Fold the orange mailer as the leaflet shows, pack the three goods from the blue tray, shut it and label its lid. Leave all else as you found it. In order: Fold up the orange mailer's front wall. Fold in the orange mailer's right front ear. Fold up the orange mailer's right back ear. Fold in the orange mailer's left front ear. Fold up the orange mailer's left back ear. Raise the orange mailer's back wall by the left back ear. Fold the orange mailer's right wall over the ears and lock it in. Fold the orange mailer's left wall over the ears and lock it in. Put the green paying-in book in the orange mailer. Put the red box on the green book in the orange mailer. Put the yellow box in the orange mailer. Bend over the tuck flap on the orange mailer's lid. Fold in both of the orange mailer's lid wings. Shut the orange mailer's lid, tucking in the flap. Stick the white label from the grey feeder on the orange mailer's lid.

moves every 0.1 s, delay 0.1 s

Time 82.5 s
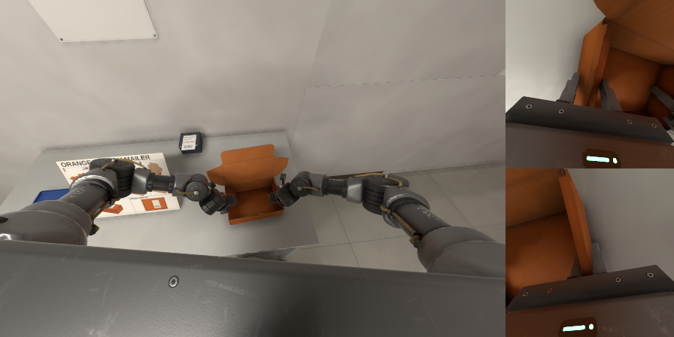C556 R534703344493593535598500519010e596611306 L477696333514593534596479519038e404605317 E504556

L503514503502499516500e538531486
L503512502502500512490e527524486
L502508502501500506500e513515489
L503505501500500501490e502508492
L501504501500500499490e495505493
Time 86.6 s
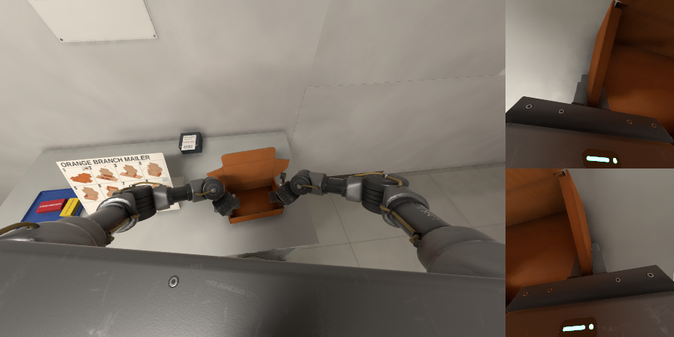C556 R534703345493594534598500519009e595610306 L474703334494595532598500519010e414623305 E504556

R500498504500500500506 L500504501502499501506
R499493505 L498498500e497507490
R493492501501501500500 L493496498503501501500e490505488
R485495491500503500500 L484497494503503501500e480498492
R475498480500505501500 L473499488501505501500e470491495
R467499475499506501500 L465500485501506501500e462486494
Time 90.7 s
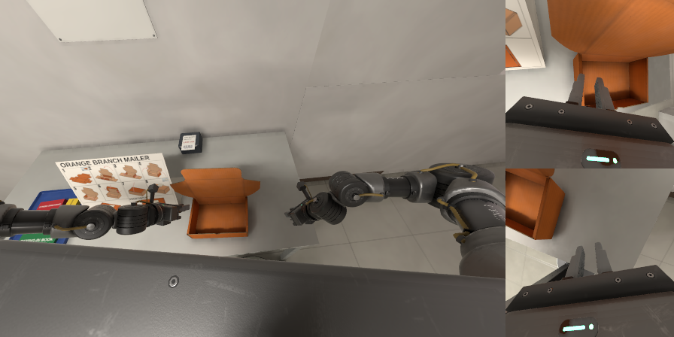C556 R541668311468592524578511561020e626591300 L434668319533581548594475478021e353580277 E504556

Re501497501
hold
hold
hold
R501500499
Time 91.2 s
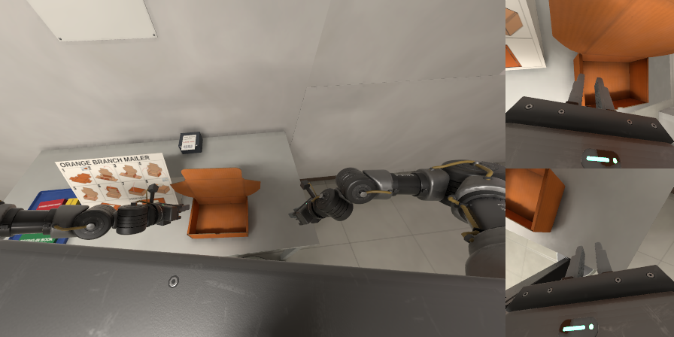C556 R544668311467592520576513564020e628588300 L434668319533581548594475478021e353580277 E504556

R501499499 L500499499
R501499498 L500498498
hold
R501500499
hold
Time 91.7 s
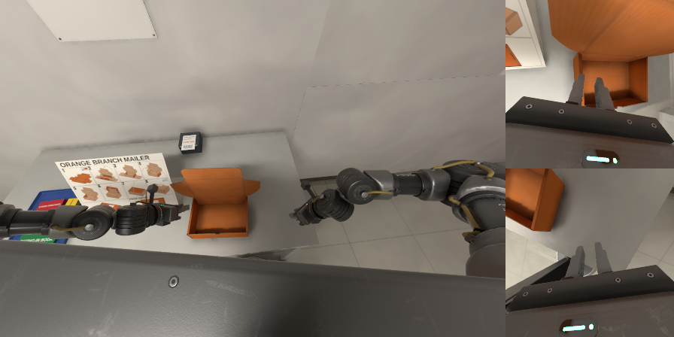C556 R544667310467592520576513564020e629588299 L434667318533581548594475478021e353580277 E504556

hold
L500500500
B499500498
B498500493
B495500485
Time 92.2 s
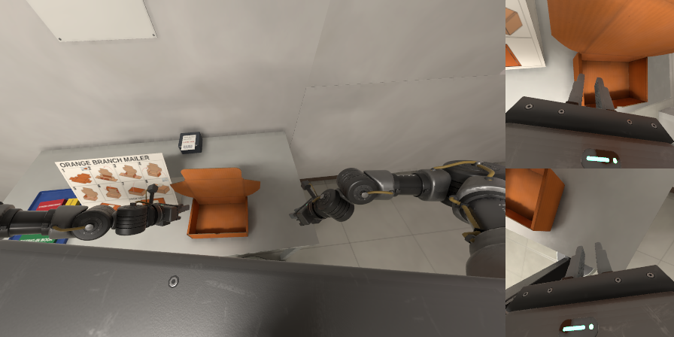C556 R544667310467592520576513564020e629588299 L434667318533581548594475478021e353580277 E504556

B492500476
B490500469
L502499499 B488500463
R501500499 B486501456
B484501449
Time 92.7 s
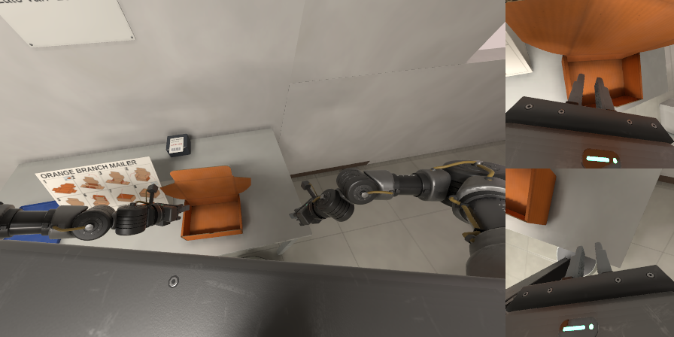C556 R544667310467592520576513564020e628588299 L434667318533581548594475478021e353580277 E504556

B482501445
B480501439
B478501433
B477501430
L500500500 B476502426
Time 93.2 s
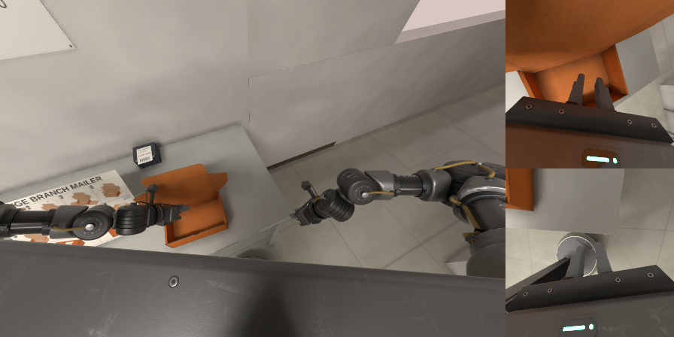C556 R544667310467592520576513564020e629588299 L435667318533581548594475478021e353580277 E504556

R500499500 B475502421
B475502421
B475502419
R500500499 B474502417
B474502419
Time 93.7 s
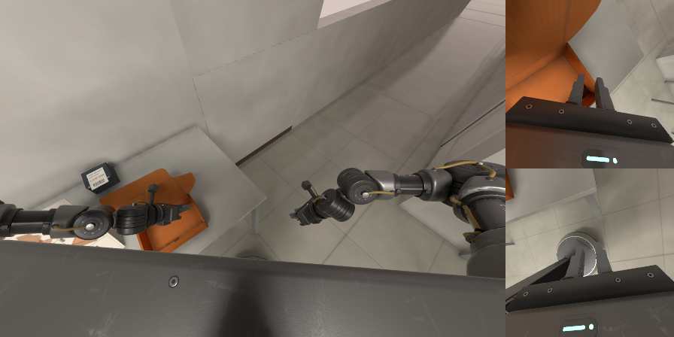C556 R544667310467592520576513564020e629588299 L435667319533581548594475478021e353580277 E504556

B475502420
L500500500500501500500 B475502420
L500500500 B476502423
B477502426
B478502429
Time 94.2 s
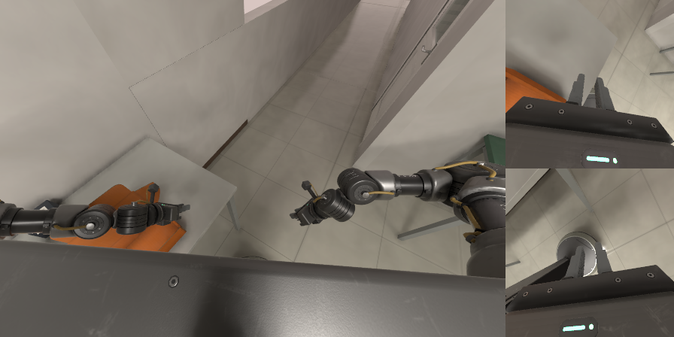C556 R544667310467592520576513564020e629588299 L435667319533581548594476477021e353580277 E504556

B479502434
R499500500 B481502439
B483502445
L499500500 B485502451
B486502457
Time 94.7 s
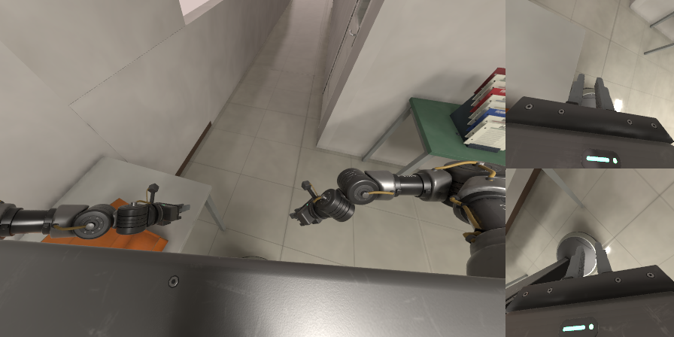C556 R544667310467592520576513564020e629588299 L435667319533581548594476477021e353580278 E504556

B489501465
L499500500500499500500 B491501471
R499500500 B494501478
R499500501 B496501485
L499500500
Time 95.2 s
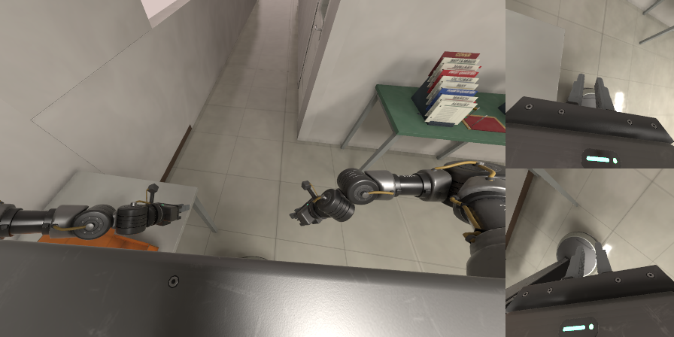C556 R544667310467592520576513564020e629588299 L434667319532581548594476478021e353580277 E504556

R499500501 B495501499
B487501505
B476501514
B467500526
L499499495 B457499535
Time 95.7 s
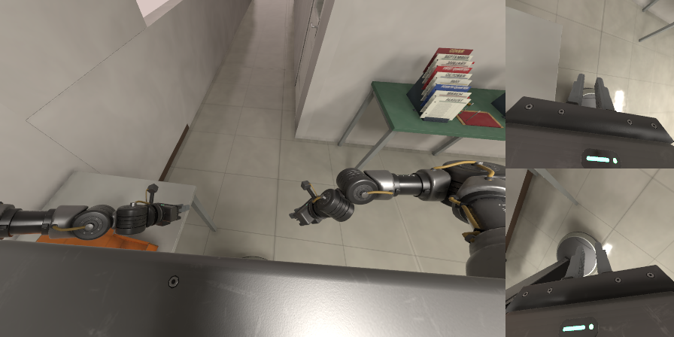C556 R544668309467592520576514564020e628588297 L434667318532582548594475478021e353580275 E504556

L498499496 B450498540
B443498543
B439497544
R501500499 L501499499 B435496545
B433496546
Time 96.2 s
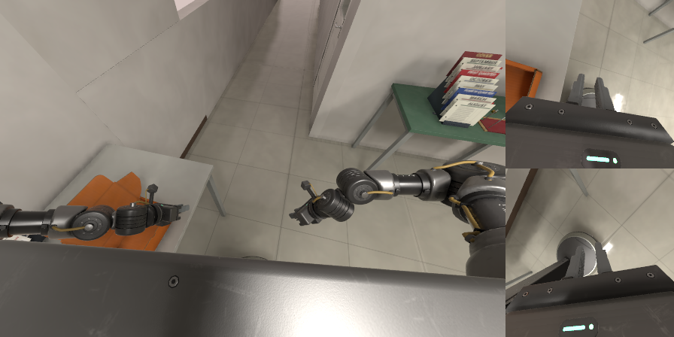C556 R544667310467592520576513564020e629588299 L434667318533582548594475478021e353580276 E504556

B432496544
B434496542
R500500500 B437496539
B441496535
B447497530
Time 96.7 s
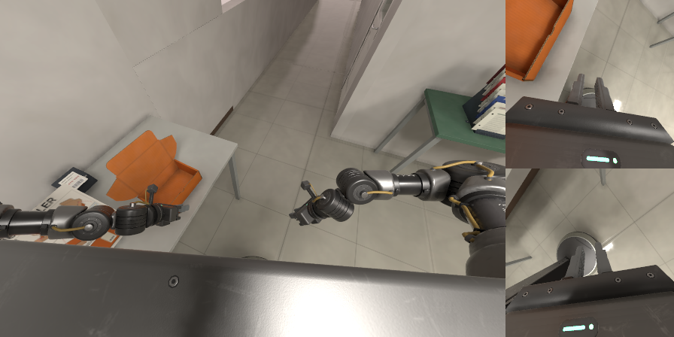C556 R544667310467592520576513564020e629588300 L434667318533581548594475478021e353580277 E504556

B456497523
B464497518
L501501503 B473498513
R501501503 B483498505
B493498501
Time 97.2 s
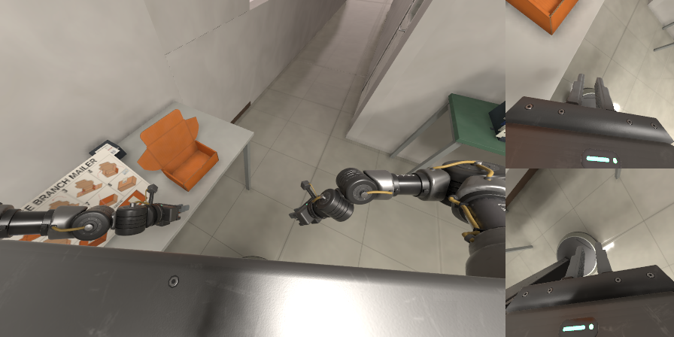C556 R544667311467592520576513564020e629588301 L434667319533581548594475478021e353580278 E504556

B504498506
R501501502 B513498518
L500501502 B522499534
B530500549
R497500503 B536501559
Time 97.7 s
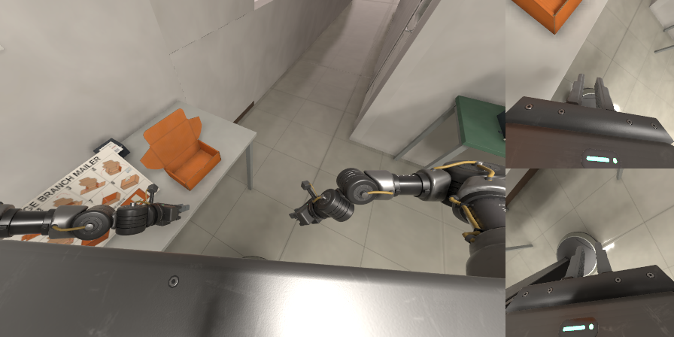C556 R544667310467592520576513564020e628588300 L434667319532581548594476478021e352580278 E504556

L498501500 B543501567
B548502574
B552503582
L499501501 B555504585
B557505586
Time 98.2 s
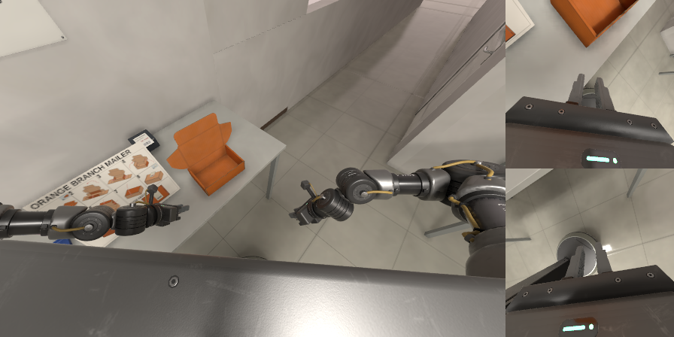C556 R543667310467592520576513564020e628588300 L434667318532582548594476478021e352580277 E504556

B556505584
B554505580
B551505574
B548505569
B541504558
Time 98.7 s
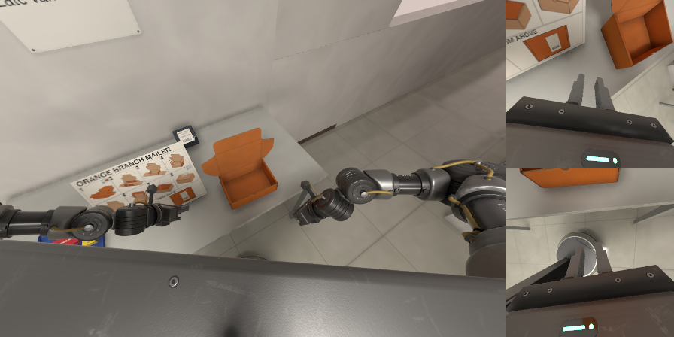C556 R544667310467592520576513564020e628588299 L434667318532582548594476478021e353580276 E504556

L500499499 B536503548
B527503535
R501499497 L501499499 B519502524
B510502512
L502498498
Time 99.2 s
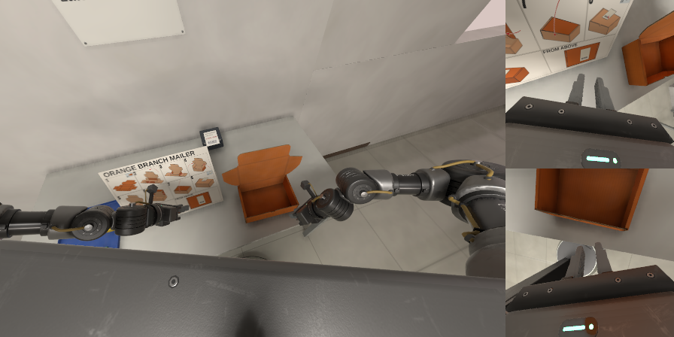C556 R544667310467592520576513564020e629588298 L434668318533582548594475478021e353580275 E504556

R502499498500500500500
hold
R500500500
hold
hold
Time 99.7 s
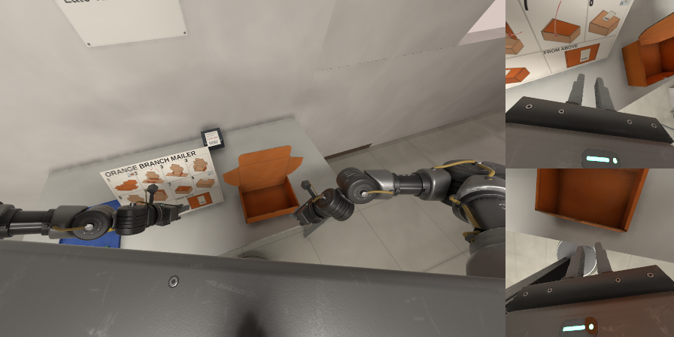C556 R544667310467592520576513564020e628588300 L434667319533581548594476478021e353580277 E504556

hold
hold
B500500500 E502500
E519500
E548500
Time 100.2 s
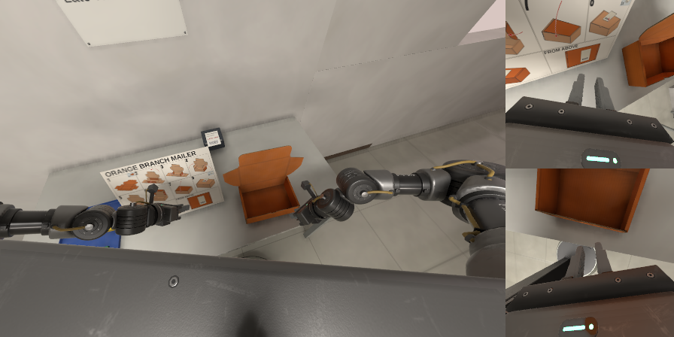C556 R544667310467592520576513564020e628588299 L434667319533581548594476478021e353580277 E504556

E581500
E606500
E614500
E602500
E572500
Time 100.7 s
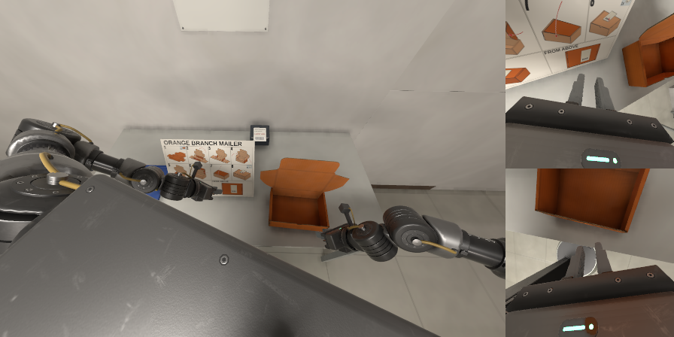C556 R570667287478592531595513528020e643588244 L473667339549581531577475442021e382580333 E528556

hold
hold
hold
hold
hold
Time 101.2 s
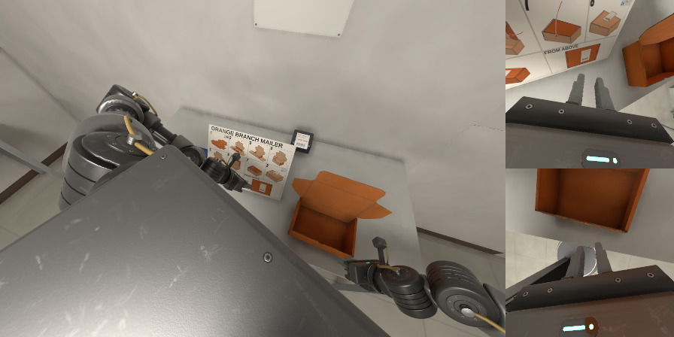C556 R581667269486592536599513503020e641588209 L499667343555581518561475424021e410580360 E542556

hold
L496501501500501501500
L475504506501507506500
L451508511501514512500
L437510514501517515500
L435510515501517516500
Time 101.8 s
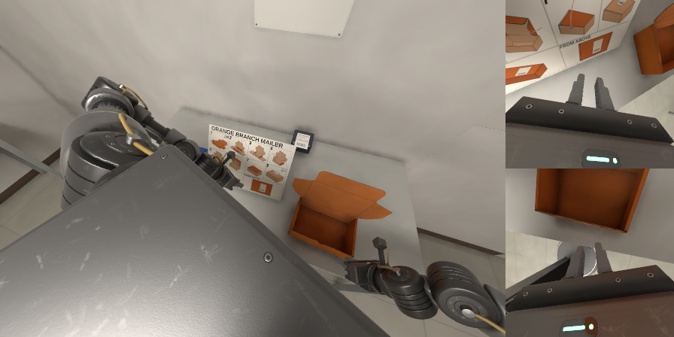C556 R581667269486592536599513503020e641588208 L486669346548587512553483417021e405574359 E542556

L435510515501517516500
L436510516501518516540
L436510516501518516540
L435509517502518516540
L434509517502518517540
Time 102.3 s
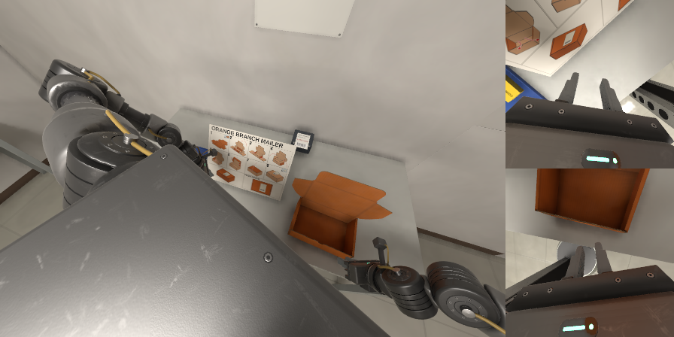C556 R581667269486592536599513503020e641588208 L453674354525597503527496404047e394561353 E542556

L435509516501517517527
L434509516501517517500
L436508517502517516500
L436508518502518516500
L435508517502518516500
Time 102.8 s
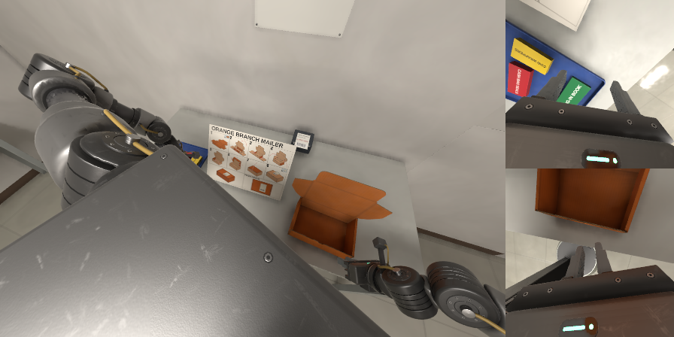C556 R581667269486592536599513503020e641588208 L420679363497600503496503400082e390557350 E542556

L434509518502518516500
L438509517501517515500
L452513514501513512500
L468515509501509509500
L485512504
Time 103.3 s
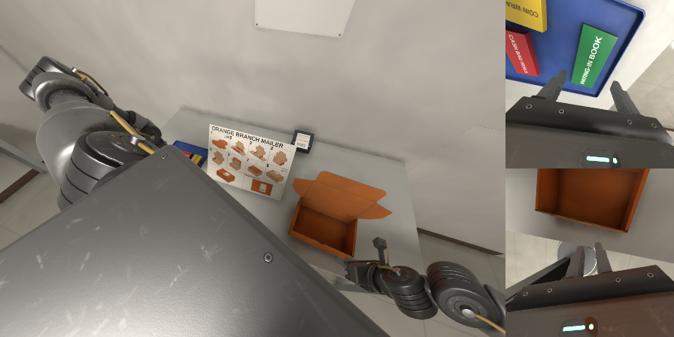C556 R581667269486592536599513503020e641588208 L391684372475596509468500405082e391558350 E542556

hold
hold
hold
hold
hold
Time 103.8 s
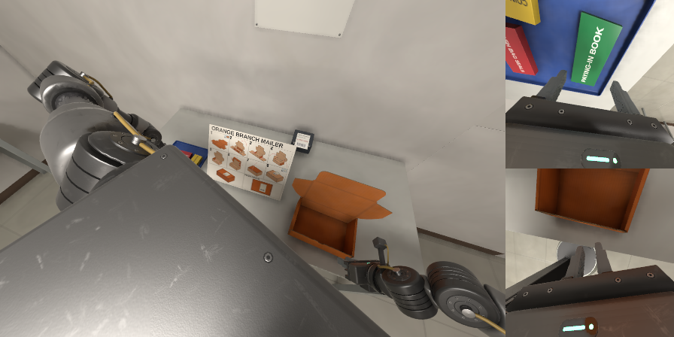C556 R581667269486592536599513503020e641588209 L389686372472596510466500406082e392561351 E542556

hold
L501500501
hold
L500500500
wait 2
L500512500500502500503
L501524501500504500500
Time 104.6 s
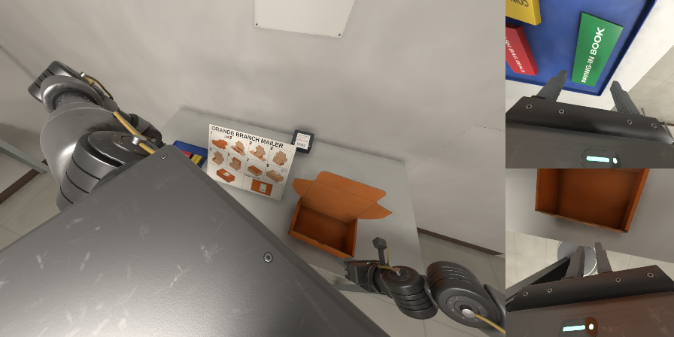C556 R581667269486592536599513503020e641588208 L389687373473596510466500406082e392561351 E542556

L501531501500504500500e517525511
L500530501
L501524502501501500500
L500518499
L500509499
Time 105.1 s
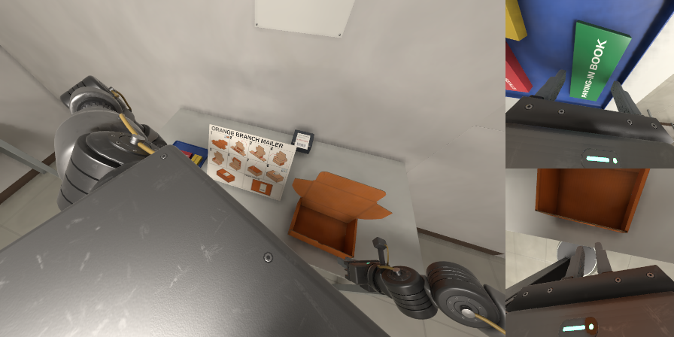C556 R581667269486592536599513503020e641588208 L389700373473596511462500408085e399572355 E542556

hold
hold
L500500500500500500496
hold
hold
hold
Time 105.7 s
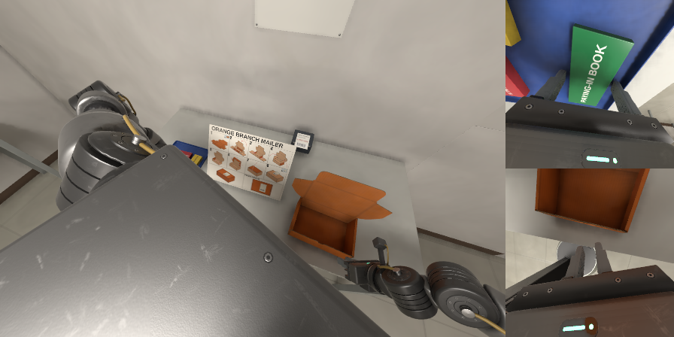C556 R581667269486592536599513503020e641588208 L389703373473596511462500408084e400574355 E542556

L500499500500500500496
hold
L500500500500500500496
hold
L500500499500500500496
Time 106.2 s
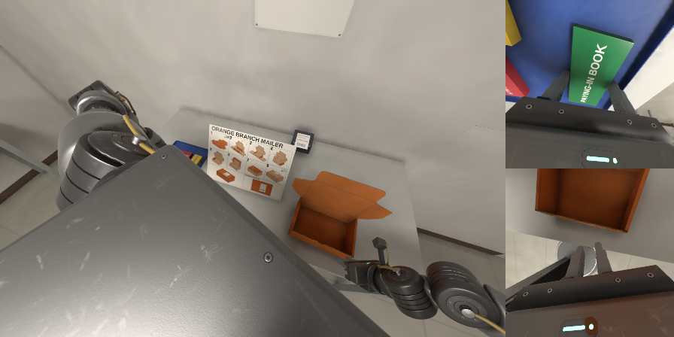C556 R581667269486592536599513503020e641588208 L389702373473596511462500408073e400574355 E542556

hold
L500499500500500500496
hold
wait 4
L499499500
hold
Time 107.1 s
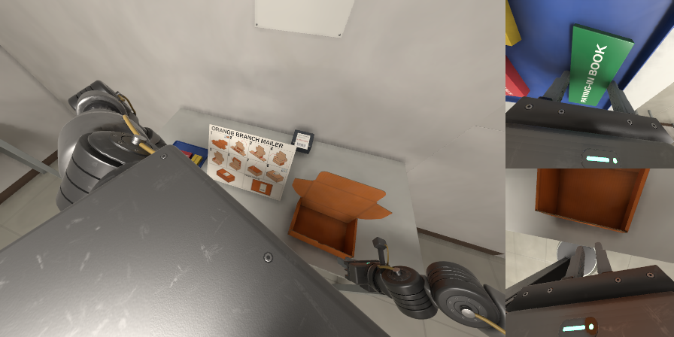C556 R581667269486592536599513503020e641588208 L389702373473596511462500408070e400574355 E542556

hold
hold
L500486499
L502471498499501500500
L509458495496507501500
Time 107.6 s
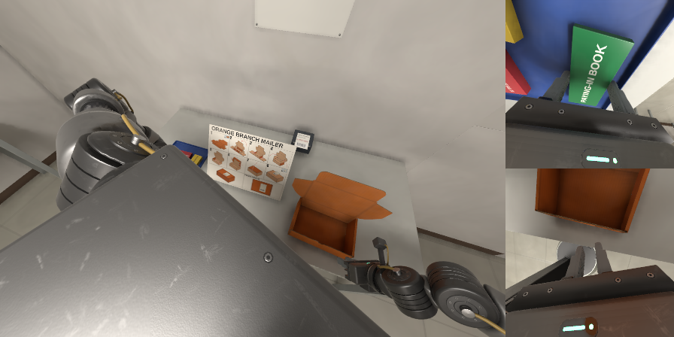C556 R581667269486592536599513503020e641588208 L389699373473596511462500408070e399572355 E542556

L520456491492514502500
L530468486487521503500
L538484483484526503500
L541495482482529502500
L541498482481529500500
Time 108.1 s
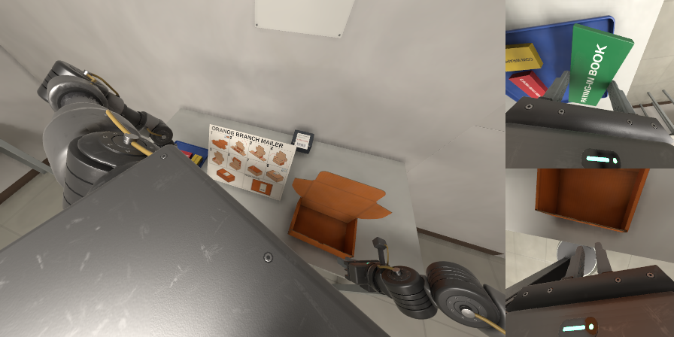C556 R581667269486592536599513503020e641588209 L402684367471596502435482426070e394562353 E542556

L542497481481529498500
L541496480482528496500
L542496481483529493500
L542496482484529491500
L541496483485529490500e517506511
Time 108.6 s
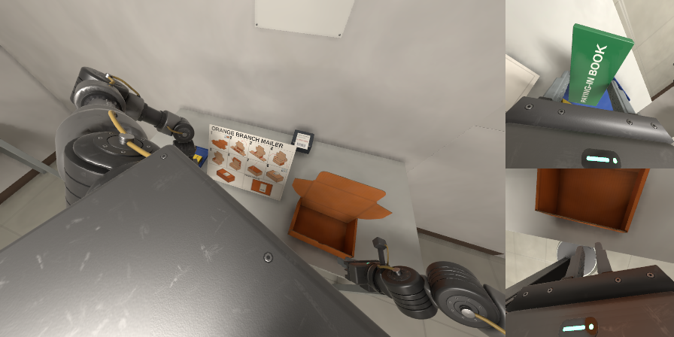C556 R581667269486592536599513503020e641588209 L423682357475596486407472477070e402568359 E542556

L541497483486528488500
L541497483488528487500
L541496483489529486500
L541496483491529485500
L541496484492528483500
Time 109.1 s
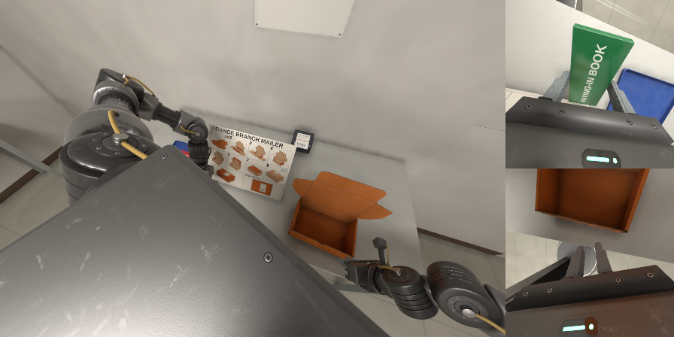C556 R581667269486592536599513503020e641588208 L444680348485596475405493531070e410571363 E542556

L542497485494528482500
L542497486496528482500
L542497485498529482500
L542496485500529482500e514505506
L542497486502529482500e515505506
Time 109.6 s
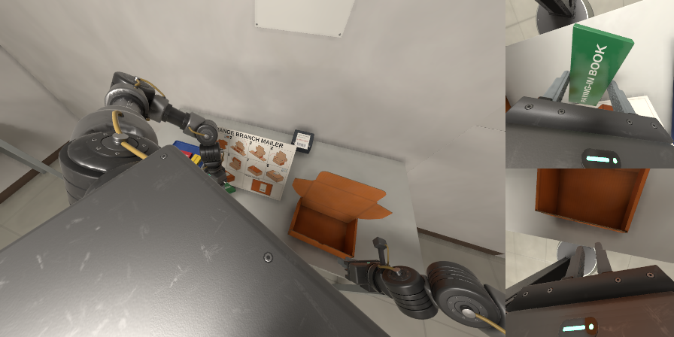C556 R581667269486592536599513503020e641588208 L465679340501596471436523573070e416574366 E542556

L542497487504528482500e517507505
L542497487506528483500
L542497486508529484500
L542497487510529485500
L543497487511529485500
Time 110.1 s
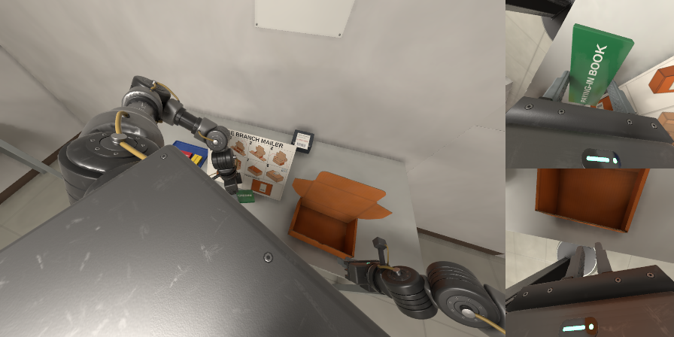C556 R581667269486592536599513503020e641588208 L487678333516596476488526596070e425578369 E542556

L543498487512528487500
L546498486513528489500
L553498484512523492500
L562498482509516494500e568514504
L567498479505508497500
